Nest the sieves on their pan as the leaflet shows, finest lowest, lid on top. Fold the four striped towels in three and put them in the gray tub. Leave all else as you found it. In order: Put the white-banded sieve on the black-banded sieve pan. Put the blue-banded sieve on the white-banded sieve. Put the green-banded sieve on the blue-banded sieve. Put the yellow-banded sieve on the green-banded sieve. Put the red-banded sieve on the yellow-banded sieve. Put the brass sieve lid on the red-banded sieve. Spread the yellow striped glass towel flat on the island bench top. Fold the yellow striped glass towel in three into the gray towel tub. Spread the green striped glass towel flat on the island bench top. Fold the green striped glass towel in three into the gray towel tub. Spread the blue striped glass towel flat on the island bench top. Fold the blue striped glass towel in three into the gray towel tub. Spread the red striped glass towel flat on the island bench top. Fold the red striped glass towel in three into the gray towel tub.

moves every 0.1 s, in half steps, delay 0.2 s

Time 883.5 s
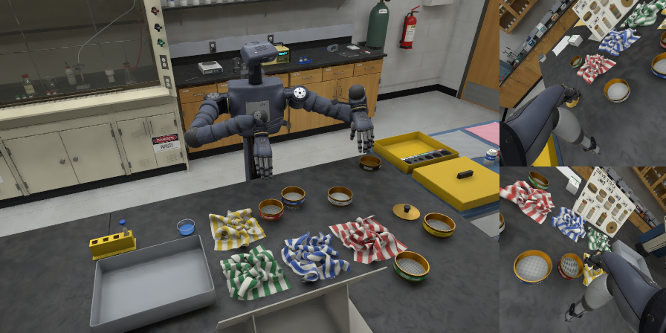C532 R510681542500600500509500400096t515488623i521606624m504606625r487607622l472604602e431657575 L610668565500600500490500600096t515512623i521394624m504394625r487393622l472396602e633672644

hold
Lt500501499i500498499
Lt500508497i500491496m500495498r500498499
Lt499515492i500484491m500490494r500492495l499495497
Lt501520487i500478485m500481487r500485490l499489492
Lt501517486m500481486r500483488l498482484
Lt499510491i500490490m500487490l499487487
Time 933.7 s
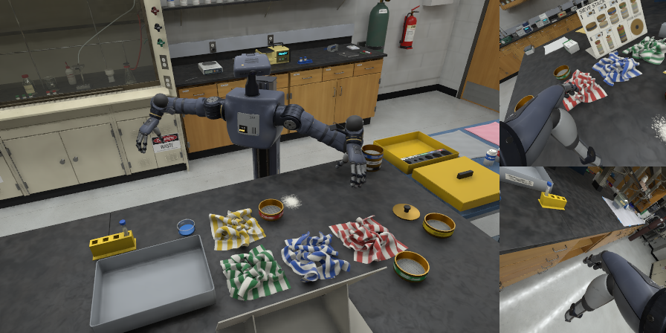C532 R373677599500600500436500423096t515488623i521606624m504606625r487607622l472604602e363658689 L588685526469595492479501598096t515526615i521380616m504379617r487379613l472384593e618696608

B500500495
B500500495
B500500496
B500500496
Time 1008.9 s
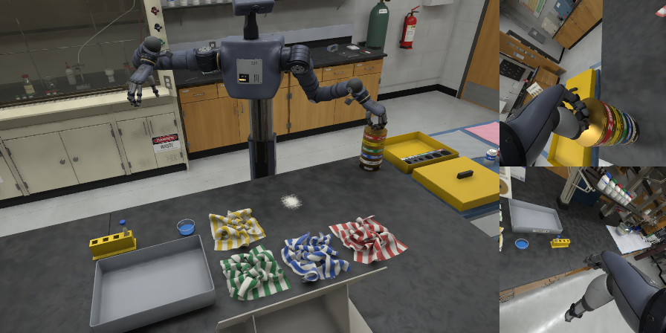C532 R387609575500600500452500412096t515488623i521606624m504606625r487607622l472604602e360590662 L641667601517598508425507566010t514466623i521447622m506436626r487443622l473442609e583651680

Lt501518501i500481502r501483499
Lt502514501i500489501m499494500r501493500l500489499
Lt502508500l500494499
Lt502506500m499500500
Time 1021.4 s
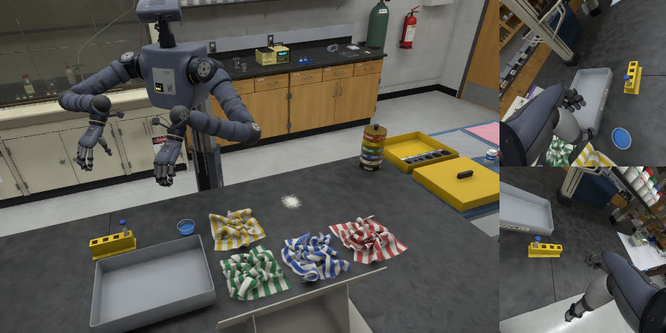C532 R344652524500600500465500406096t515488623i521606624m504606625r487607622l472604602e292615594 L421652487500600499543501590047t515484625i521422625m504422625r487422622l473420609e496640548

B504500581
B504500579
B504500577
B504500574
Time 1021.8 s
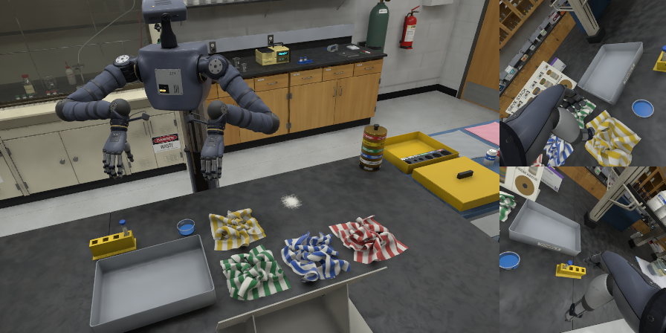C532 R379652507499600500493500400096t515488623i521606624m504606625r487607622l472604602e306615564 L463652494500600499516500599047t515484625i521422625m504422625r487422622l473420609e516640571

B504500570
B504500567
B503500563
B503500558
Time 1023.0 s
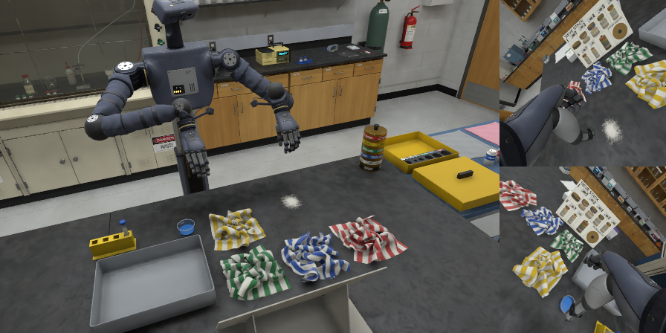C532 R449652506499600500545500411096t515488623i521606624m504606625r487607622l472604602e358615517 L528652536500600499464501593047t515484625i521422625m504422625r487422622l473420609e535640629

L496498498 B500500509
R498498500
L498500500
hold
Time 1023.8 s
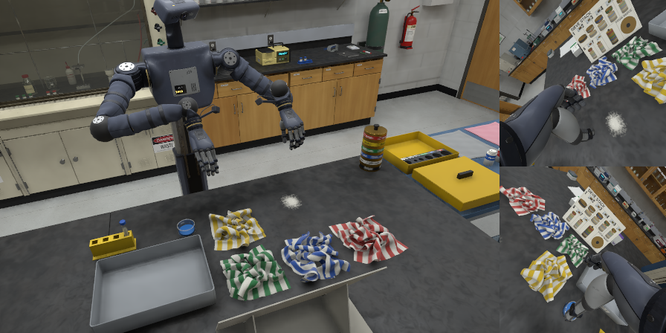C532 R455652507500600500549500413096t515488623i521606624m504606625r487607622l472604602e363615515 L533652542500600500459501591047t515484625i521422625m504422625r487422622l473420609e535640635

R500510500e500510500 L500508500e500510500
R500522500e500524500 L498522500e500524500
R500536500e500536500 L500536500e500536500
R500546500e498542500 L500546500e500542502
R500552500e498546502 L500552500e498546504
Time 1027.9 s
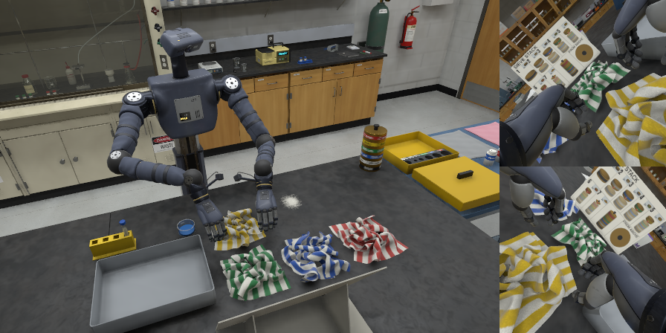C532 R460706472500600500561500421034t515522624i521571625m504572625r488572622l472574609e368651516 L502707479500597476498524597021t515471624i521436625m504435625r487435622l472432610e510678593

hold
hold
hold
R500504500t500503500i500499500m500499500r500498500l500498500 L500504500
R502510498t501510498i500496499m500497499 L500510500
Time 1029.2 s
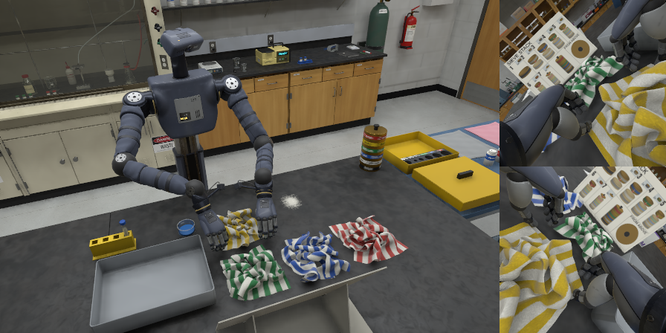C532 R461716470500600500562500421029t515525624i521569626m504570626r488570622l472572609e371655518 L502716479500597475498525597021t515471624i521436625m504435625r487435622l472432610e508680594

R502508500 L500504500
hold
L500504500
Rt500499500
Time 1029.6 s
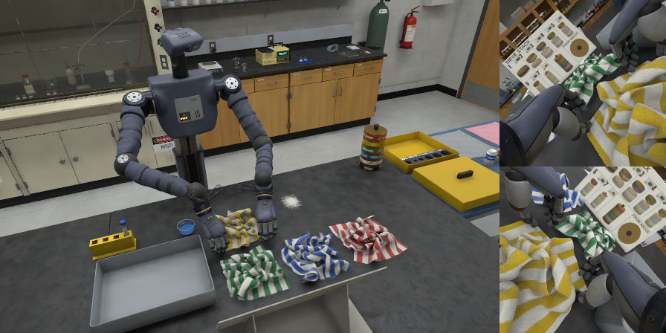C532 R462719470501600499562499421030t515525624i521569626m504570626r488570622l472572609e372656518 L502718479500597475498525597020t515470624i521436625m504435625r487435622l472432610e507681594

Rt500504500i500495499m500495499r500496500l500496500
Rt500505500i500494499m500494499r500495500l500495500 L504504496t501501501
Ri500495500m500494500r500495500l500495500 L507504492
Rt500504500i500496500m500495500r500495500l500495500 L509504489t500501501
Rt500504500i500497500m500495500r500495500l500495500 L509504489t500502500
Rt500504500i500495500m500495500r500495500l500495500 L511506489
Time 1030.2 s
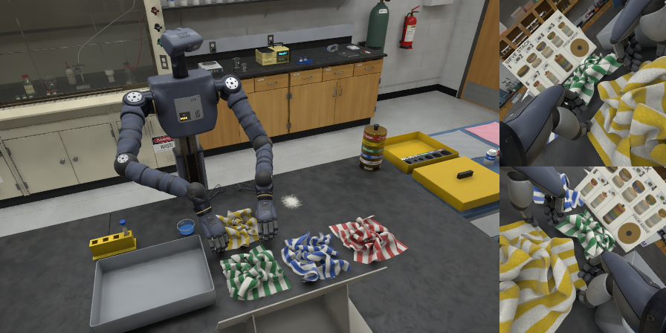C532 R462719470500600500562499421021t515528624i521564625m504564625r488565622l472568609e372656518 L503718478500597475498525597020t516471624i521436625m504435625r487435622l472432610e507680593

Rt500504500m500495500r500495500l500495500 L511506489
Rt500504500i500496500m500495500r500495500l500495500 L509504489t499502500
Rt500504500i500495500m500495500r500495500l500495500 L509504489
Rt500505500m500495500r500494500l500495500 L509504489t498501501
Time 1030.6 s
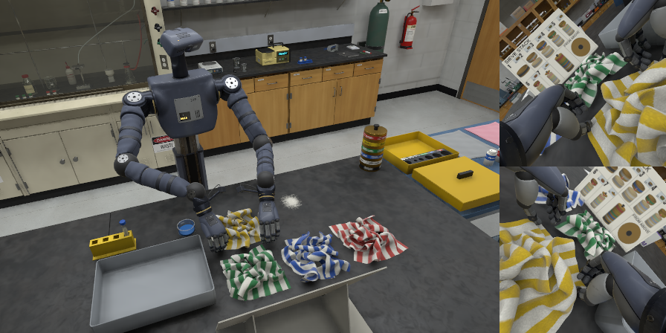C532 R462719470500600500562499421013t515532624i521560625m504559625r488560622l472562609e372656518 L504718476500597475498525597020t516471624i521436625m504435625r487435622l472432610e507678591

Rt500505500i500495500m500495500r500494500l501495500 L509504491
Rt500505500i500495500m500494500r500494500l501495500 L511504491
Rt500505500i500495500m500494500r500494500l500495500 L511504491
Rt500506500i500494499m500495499l500495500 L507506492
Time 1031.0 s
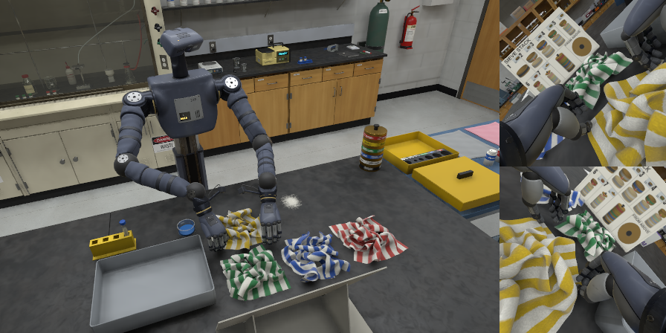C532 R462719470501600500562499421002t515537625i521554625m504553626r488553622l472555609e372656518 L506718474500597475498525597021t516471625i521436625m504435625r487435622l472432610e506677589

Rt500508499i500494498
Rt500511497i499494498m500496498
Rt502527488i498486494m501492496 Lt499502500
Rt505539477i497479489m502488493
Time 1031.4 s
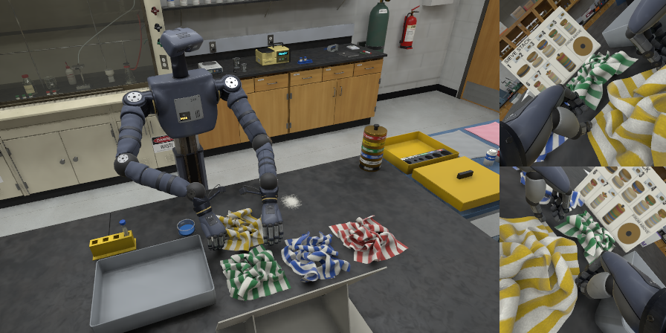C532 R462718470501600499562499421000t515539626i521550625m504548626r488547622l472549609e372656518 L507718473500597475498525597021t515471625i521436625m504435625r487435622l472432610e506676587

R498502500t507541474i498474487m502488493 Lt499501499
R498498500
R500492500
R500484500i497476487 L502504500
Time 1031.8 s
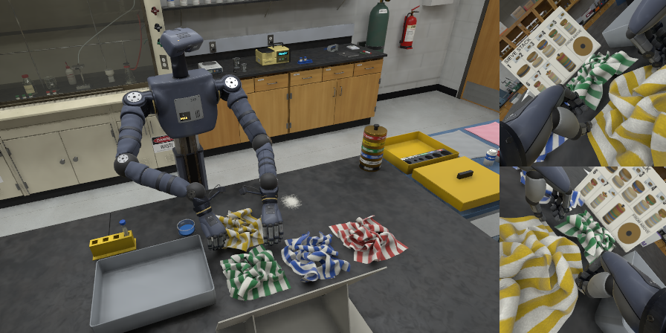C532 R462719470500600499562499421000t513548623i521550625m503545624r488547622l472549609e372656518 L507718473500597475498525597021t515472625i521436625m504435625r487435622l472432610e506676587

R500480502e494498498
R500478504e494498498
R500478502 Lt499501501
R500478500
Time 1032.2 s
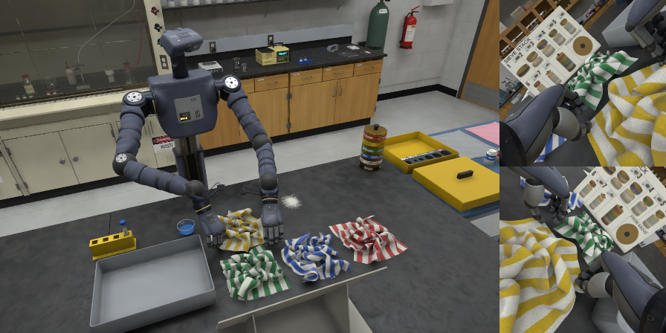C532 R461716471501600499562499421000t513548622i521548625m503545625r488547622l472549609e371655518 L507718473500597475498525597021t515471624i521436625m504435625r487435622l472432610e506676587

R500482502
R500488502t502494502i500502500m501505500r500504500l500504500
R500494500
Rt501494501i500501500m500505501
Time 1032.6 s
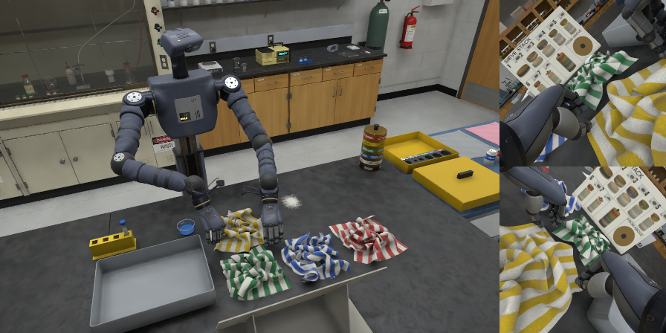C532 R461711471500600499562499421000t513548622i521548625m503545625r488547622l472549609e370654517 L507718473500597475498525597020t515471624i521436625m504435625r487435622l472432610e506676587

Rt502513493i499489496m500499499
Rt501512494i499489496
Rt500503499i499495499m500501501
Rt500497501i499498500m500502502 Lt499502500
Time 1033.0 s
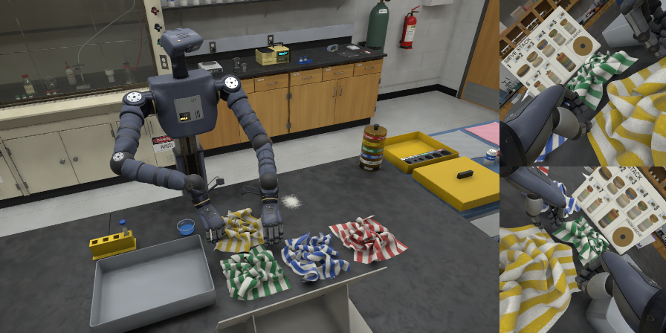C532 R461710471500600499562499421000t515547622i523553626m504548624r488550622l472553609e370653517 L507718473500597475498525597020t515471624i521436625m504435625r487435622l472432610e506676587

Rm499502501
R502502500
Rt499498500i500499500
hold
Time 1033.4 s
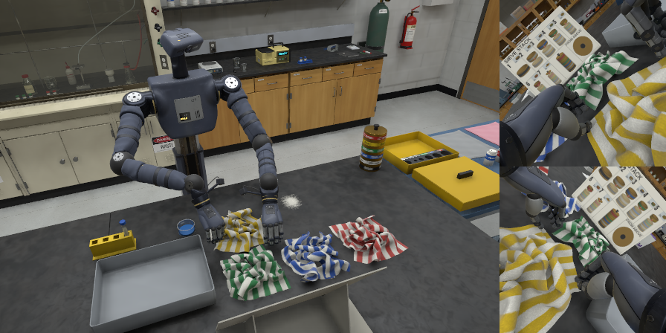C532 R461710471500600500562499421000t514546622i523552626m503548625r488551622l472553609e370653517 L507718473500597475498525597021t515471624i521436625m504435625r487435622l472432610e506676587

hold
R502498498i500499500r500501500l500501500 L502502500t500508501i500494500m500495500r500495500l500495500
R502496498t500489502i500508502m500510502r499510501l498509502 L502498500t500518500i500486500m500486500r500488500l500487500
R500494500t499473502i500523502m498523503r499525501l498523502 L500492500t500521500r500488500l500487500
R500492502t500466501i500531501m499534501r500528500l500526501 L500488502t500519499r500491500
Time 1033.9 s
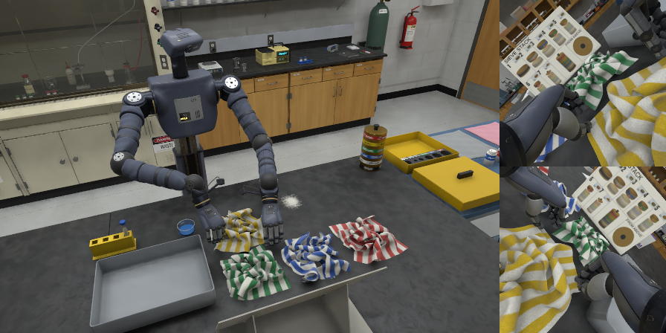C532 R461710471500600500562499421000t514544622i523552626m503550625r487551622l472553609e370653517 L507718473500597475498525597025t515473624i521433625m504433625r487432622l472430610e506676587

R500488502t500473500m501524499l501520499 L500486502502500498500t500512499i500497500
R500488504t501486499i499516497m502514498r501511499l501512498 L500484504t500499500
R502492506i498507498r500507499l501508498 L497488510504500500500t500493501
R501494510t501499500i498502498 L497494514508500501500t500492501
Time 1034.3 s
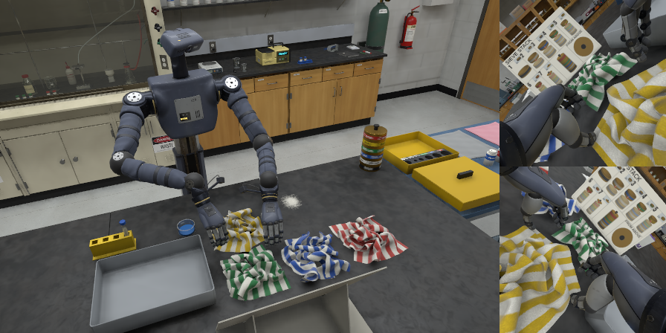C532 R461708471500600500562499421056t513511624i523581628m502583626r487580622l471581611e370652517 L507715473501597476498524597057t515494624i521422625m504421625r487421622l472419610e507675588

R501496512i499500499 L495496514510500501500
R501498510t501501501i499499499m501499500 L495496514510500501500
R501498512 L495498516510500501500t500499500
R501498512 L495500516510500501500
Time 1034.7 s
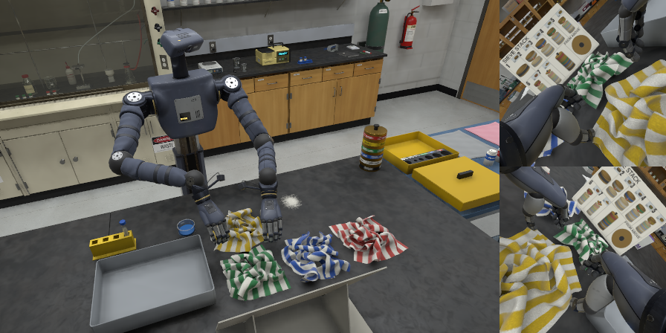C532 R462707474500600500562499421062t514508624i521585626m503585626r487585622l472587609e369652516 L506714476501598482498518598050t515486625i521421625m504421625r487421622l472419610e508675588

R501500512 L495500516510500499500
R501500512m500500499 L495498514510500499500
R499498510 L495498514510500501500
R499498510502500502500 L495498514510500501500
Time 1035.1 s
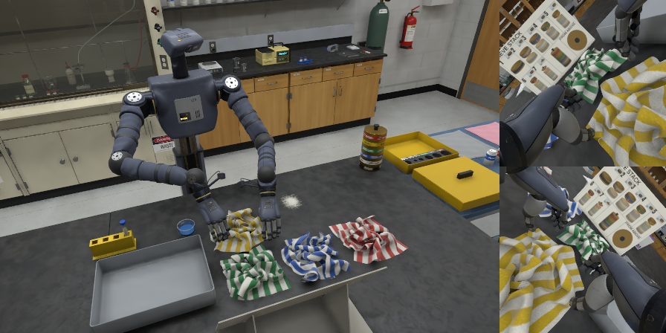C532 R462707476500600499562499421060t515509625i521584625m504584626r487585622l472587609e369652516 L506714479501599489498511599049t515486625i521421625m504421625r487421622l472419610e509675588

R501498512 L497500514510500501500
R503498512 L497500514510500501500
L497500512508500501500
R500500504
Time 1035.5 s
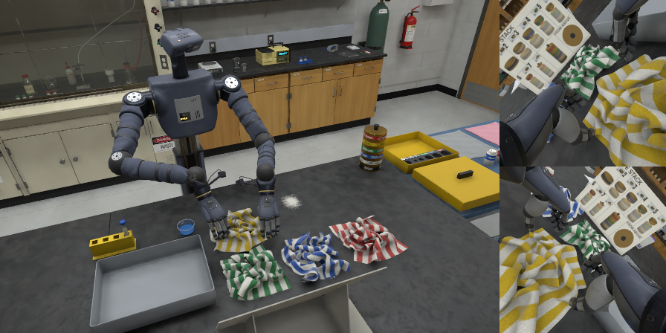C532 R462706479500600500562500421060t515509625i521584625m504584625r487585622l472587609e368652516 L504714483500600497498503600049t515486625i521421625m504421625r487421622l472419610e509674588

L500500502
L500500502
hold
hold
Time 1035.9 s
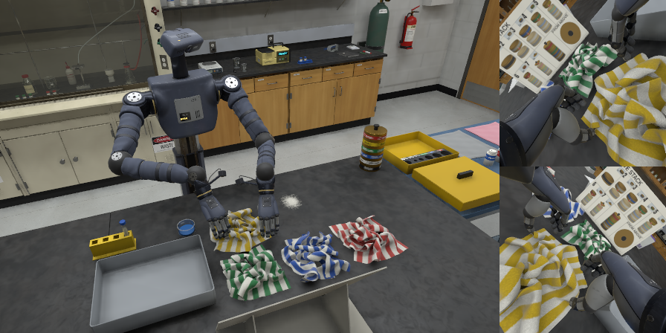C532 R462706479500600500562500421060t515509625i521584625m504584625r487585622l472587609e368652516 L504714484500600500498500600049t515486625i521421625m504421625r487421622l472419610e509674588

hold
hold
hold
R498498502
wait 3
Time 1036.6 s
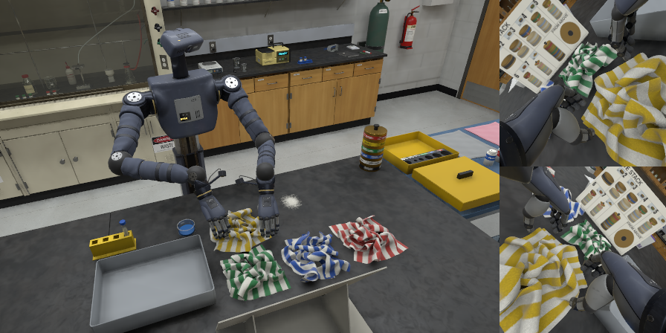C532 R462706479500600500562501421060t515509625i521584625m504584625r487585622l472587609e368652516 L504714484500600500498500600049t515486625i521421625m504421625r487421622l472419610e509674588

R500502500 L498502500t500499500i500501500m500501500r500504500l500504500
R500506500 L498504502t501488498i500506499m500504499
R500514500 L498506502502498500500t500497500i500503500m500504500l500501500
R500518498 L496508504t501490499i500505500m500504500l500501500
R500522498 L494510504500498500500t501479495i500512498m500507499
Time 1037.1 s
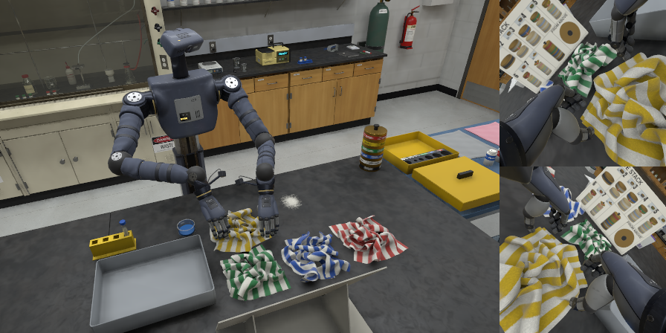C532 R462707479500600500562501421060t515509625i521584625m504584625r487585622l472587609e368652517 L504714485500600500498500600041t515480624i521425625m504424625r487424622l472422610e509674588

R500522500 L496512504500496500500t500502500i500500501m500501500
R500522500 L496510502500496500500m500498500
R500520500 L494510504i500493501
R498520500 L494512504500498500500
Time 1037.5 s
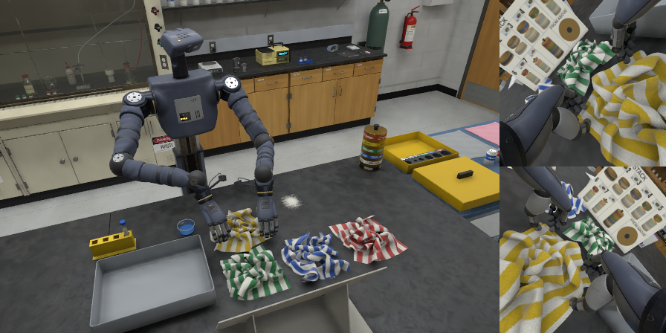C532 R462712479499600500562501421060t515509625i521584625m504584625r487585622l472587609e369654517 L503717485500600500495500600027t516471623i521430625m504428625r487425622l472422610e509675589

R498520500 L496510504500496500500
R500516500498500498500 L496506502
R500508500 L498504502
R500504500500500500500 L498504502
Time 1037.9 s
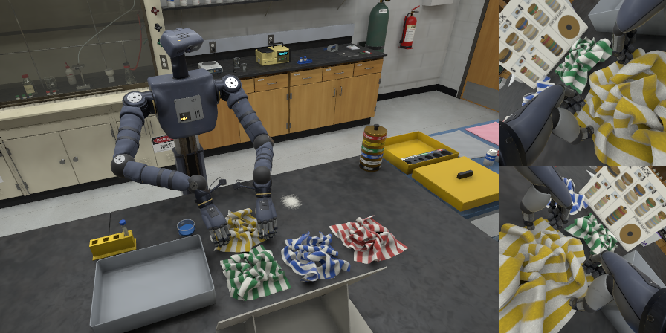C532 R462717479500600500562500421060t515509625i521584625m504584625r487585622l472587609e369656518 L502719486500600500493500600041t515481624i521426625m504425625r487425622l472422610e508677589

hold
L500504500
hold
Rt500504500i500496500m500496500r500496500l500496500 Lt500496500i500504500m500504500r500504500l500503500
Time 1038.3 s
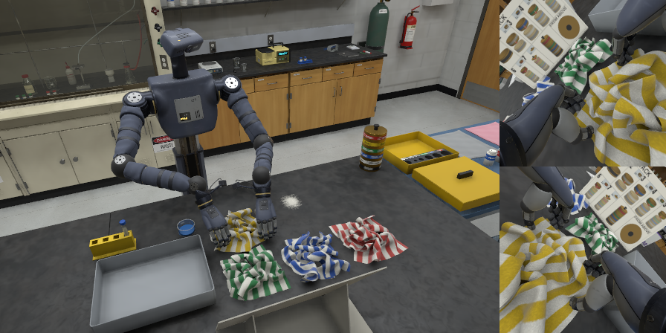C532 R462717479500600500562500421060t515509625i521584625m504584625r487585622l472587609e369657518 L502719486500600500493500600041t515481624i521426625m504425625r487425622l472422610e508677589

Ri500495500m500495500r500495500l500495500 Lt500495500r500505500
Rt500504500r500495500l500495500 Li500505500m500504500r500505500l500504500
Rt500504500i500495500m500495500r500495500l500495500 Lt500496500i500504500m500504500r500505500l500504500
Rt500504500i500495500m500495500r500495500l500495500 Lt500497500i500504500m500504500r500505500l500504500
Rt500504500i500495500r500495500l500495500 Lt500497500i500504500m500504500r500505500l500505500
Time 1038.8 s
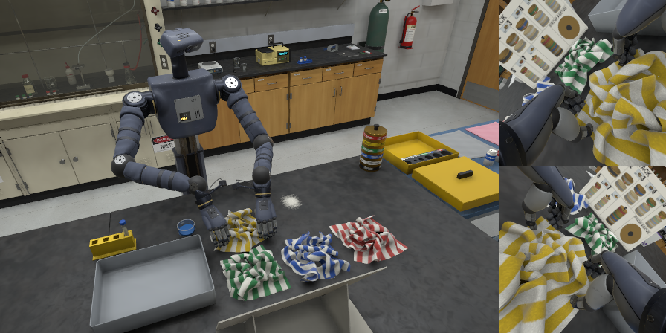C532 R462717479500600500562500421052t515513625i521580625m504580625r487581622l472582609e369657518 L502719486500600500493500600033t515477624i521429625m504429625r487429622l472425610e507677589

Rt500504500i500495500m500496500r500495500l500495500 Lt500496500i500504500m500504500r500505500l501505500
Rt500504500i500495500m500496500r500495500l500495500 Li500504500m500504500r500505500l501506500
Rt500504500i501495500m500496500r500495500l500495500 Lt500496500i500504500m500504500r500505500l500506500
Rt500505500i501495500m500496500r500495500l500495500 Lt500496500i500504500m500504500r500505500l500506500
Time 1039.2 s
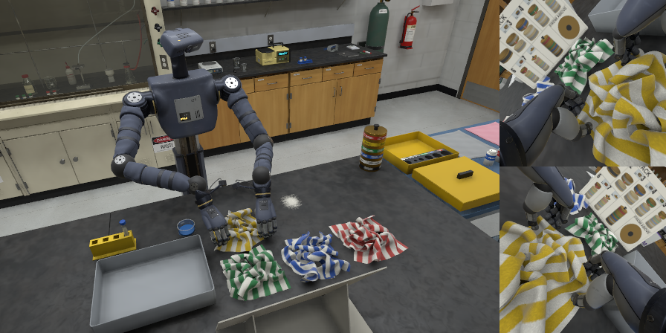C532 R462717479500600500562500421041t515518625i520573625m504574625r487574622l472575609e369657518 L502719486500600500493500600024t515473624i521434625m504434625r487436622l472432610e507677589

Rt500505500i500495500m500496500r500495500l500495500 Lt500496500i500504500m500504500r500506500l500506500
Rt500505500i500495500m500496500r500495500l501495500 Lt500496500i500504500m500504500r500506500l500506500
Rt500505500i500495500m500496501r500495500l501495500 Lt500496500i500505500m500505500r500506500l500506500
Rt500506500i500494500m500496501r500495500l500495500 Lt500495500i500505500m500505500r500506500l500506500
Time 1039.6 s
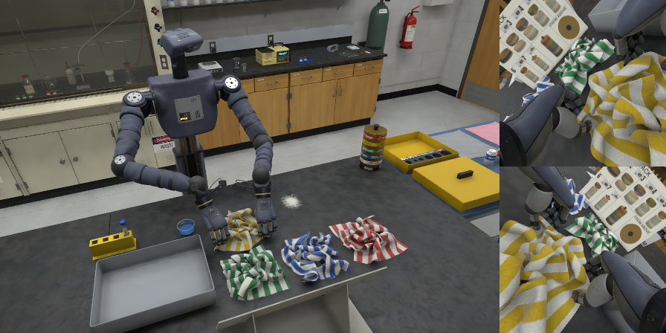C532 R462717479500600500562500421030t515523625i521567626m504569625r487568622l472569609e369657518 L502719486500600500493500600016t515469624i521439625m504439625r487443622l472440610e507677589

Rt500506500i500494500m500495500r500495500l500495500 Lt500495500i500505500m500505500r500506500l500506500
Rt500506500i500494500m500494500r500495500l500495500 Lt500495500i500505500m500505500r500506500l500506499
Rt499506500i500494500m500494500r500495500l500495500 Lt500495500i500505500m500505500l500505499
Rt499506500i500494500m500494500r500495500l500495500 Lt500494500i500506500m500506500
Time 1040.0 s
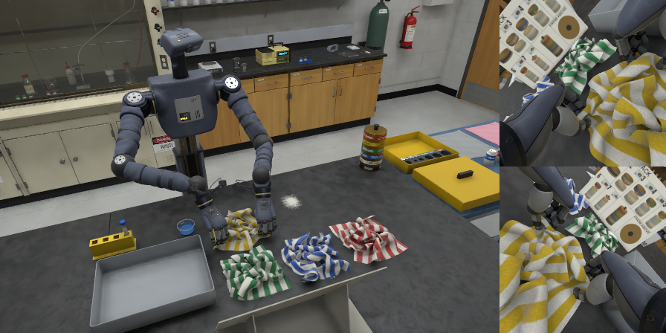C532 R462717479500600500562500421017t516530625i521560626m504564626r487562622l472562609e369657518 L502719486500600500493500600006t515465625i521444625m504444625r487450622l472447610e507677589

R500500498t500506500i500494500m500494500r500495500l500495500 Lt499493499i500506499m500506499
Rt500506499i500493499m500494499r500495500l500495500 Lt499497499i500507498m500507499
Rt500507500i500493499m500494500r500494500l500495500 Lt501479493i499511496m501507497
R500500500t500507499i500493498m500494499r500494500l500495500 Lt504463483i498519492m501511494
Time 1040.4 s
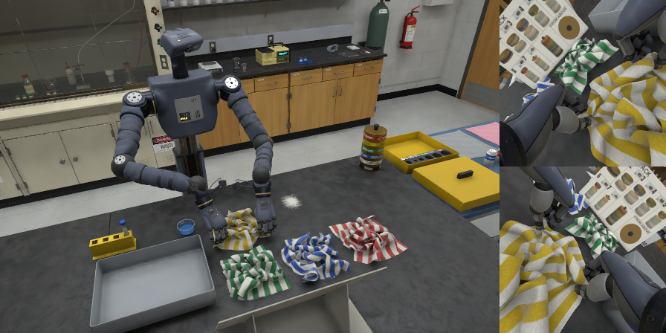C532 R462717479500600500562500421004t515536625i521554626m504556626r487555622l472556609e369657518 L502718486500600500493500600002t516464626i521448626m504447627r487453622l472451609e508677589

Rt500508499m500494499r500494500l501495500 Lt506451472i497525487m502513492
Rt501505499i499496499 Lm502514492
Rt502522492i498489496m500493496 Lt506453472i497526487
Rt505537482i497480491m501489494 Li497527486
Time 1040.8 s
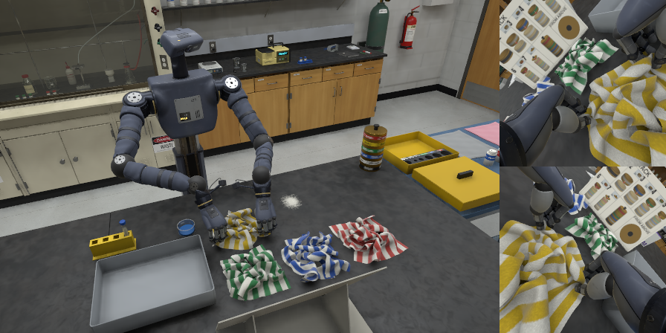C532 R462717479500600500562500421001t515536626i522552626m504553627r487548622l472550609e369657518 L502718486500600500493500600000t516462625i521449626m502451625r487453622l472451609e508677589

Rt507548472i496473486m501486492 Lt505453472m503512493
Rt507547472
hold
hold
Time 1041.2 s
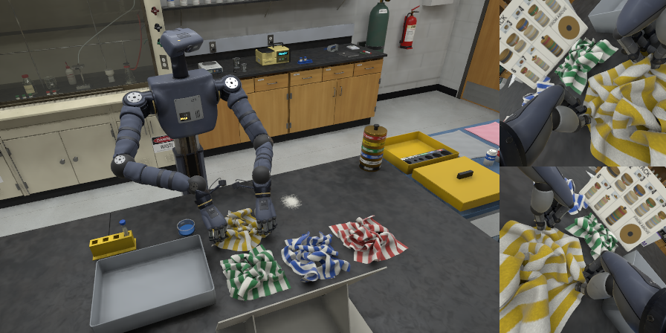C532 R462717479500600500562500421000t515538625i522552626m508553626r487547622l473549609e369657518 L502718486500600500493500600000t517461625i521448626m504451625r487453622l472451609e508677589

hold
hold
R502504498
hold
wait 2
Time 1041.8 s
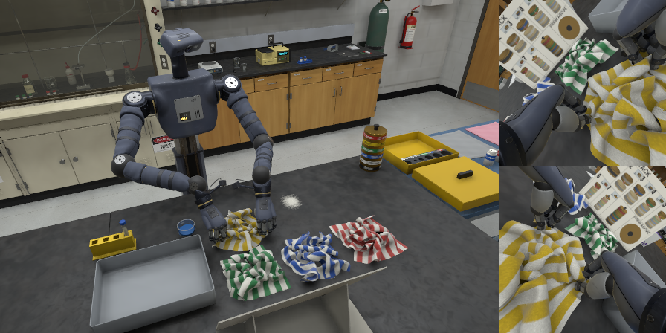C532 R462717479500600500562500421000t516539625i523552626m509553626r487547622l473549609e369657518 L502718486500600500493500600000t517461625i522448626m506450626r487453622l472451609e508677589

R500496498 L504500502
R500486498 L506492502
R502468496 L508476505
R502454498 L510456507e522486504
R500448500 L511446509
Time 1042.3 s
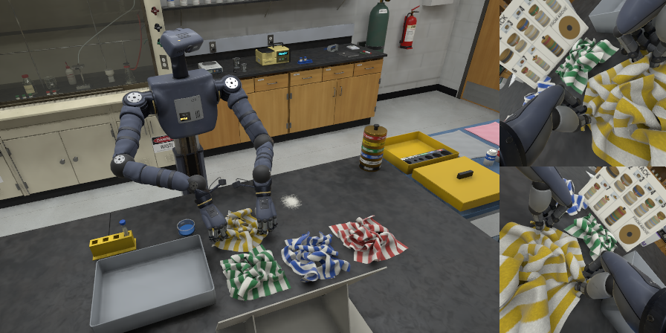C532 R462715479500600500562500421000t516539625i523552626m509553626r487547622l473549609e369656518 L502717486500600501493499600000t517461625i522448626m506450626r487453622l472451609e508677589

R500446500 L513446509498500500500
R500448498498502498500 L513446509
R500448498496504498500 L515448511496498502500
R500450500496504498500 L515450511494498502500
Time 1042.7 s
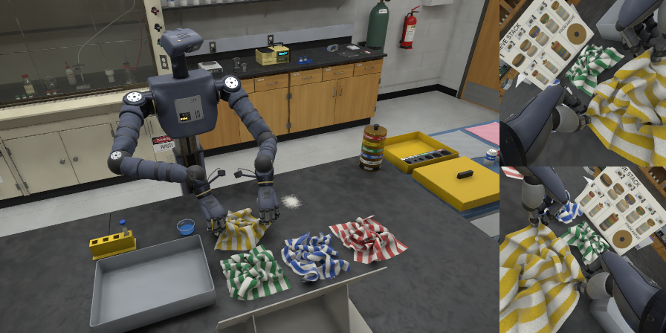C532 R462704478501600499562499421000t516539625i523552626m509553626r487547622l473549609e368651516 L505706488501600499493501600000t517461625i522448626m506450626r487453622l472451609e512674590

R502450500496506498500e498486496 L515450511494498500500
R502452502496506498500e500492498 L515448511494498500500
R502450502494506496500e498486496 L517448511494498500500
R500450498494506496500 L515448511494498500500
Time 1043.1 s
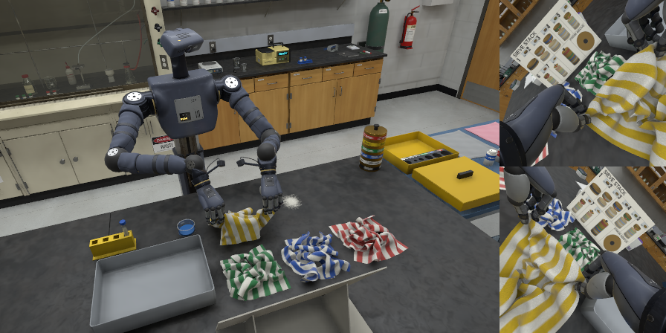C532 R462693478502600496558496419000t516539625i523552626m509553626r487547622l473549609e367647515 L508694490500600495491505600000t517461625i522448626m506450626r487453622l472451609e517672592

R502450498496506498500 L515450511494498500500
R502452500496506498500 L515450511494498500500
R502450502494506496500 L515450511494498500500
R500452500494506496500 L515450511496498500500
